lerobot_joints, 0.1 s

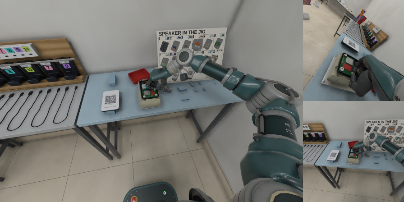R joints 75 52 -75 90 115 -60 -51, 560 -110 67, 3 16 -99, 18 97 16, 0, tips 17 36 105, 19 57 108, 7 44 68, -10 41 61, -22 40 55. Torso joints 580. Base. Camera 128 -17 497, 63 -11 -77, -18 -98 0
{"j1.pos": 75.4, "j2.pos": 51.7, "j3.pos": -75.3, "j4.pos": 90.1, "j5.pos": 114.9, "j6.pos": -60.1, "j7.pos": -50.8, "grip.pos": 0, "thumb_x.pos": 17.4, "thumb_y.pos": 35.7, "thumb_z.pos": 105.0, "index_x.pos": 18.5, "index_y.pos": 57.1, "index_z.pos": 108.3, "middle_x.pos": 6.5, "middle_y.pos": 44.1, "middle_z.pos": 68.4, "ring_x.pos": -10.0, "ring_y.pos": 41.1, "ring_z.pos": 60.8, "little_x.pos": -21.8, "little_y.pos": 40.3, "little_z.pos": 54.9, "t1.pos": 580.2, "forward.pos": 0.0, "left.pos": 0.0, "turn_left.pos": 0.0}

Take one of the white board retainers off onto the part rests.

{"j1.pos": 73.5, "j2.pos": 52.4, "j3.pos": -73.9, "j4.pos": 89.9, "j5.pos": 117.0, "j6.pos": -58.9, "j7.pos": -53.3, "grip.pos": 0, "thumb_x.pos": 19.4, "thumb_y.pos": 45.7, "thumb_z.pos": 100.9, "index_x.pos": 21.3, "index_y.pos": 44.1, "index_z.pos": 100.2, "middle_x.pos": 6.5, "middle_y.pos": 44.0, "middle_z.pos": 67.5, "ring_x.pos": -10.2, "ring_y.pos": 41.2, "ring_z.pos": 60.6, "little_x.pos": -21.1, "little_y.pos": 40.3, "little_z.pos": 55.5, "t1.pos": 580.0, "forward.pos": 0.0, "left.pos": 0.0, "turn_left.pos": 0.0}
